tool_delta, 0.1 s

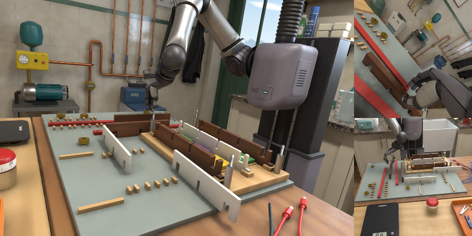R -69 184 802, 1 100 0, -52 0 86, 23, tips 13 22 105, 17 57 106, 4 57 105, -10 57 102. Base. Camera 261, 3 25 97, 99 -12 0

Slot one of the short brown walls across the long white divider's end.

R500500504499500500501t500500500m500500500r500500500 B500500500
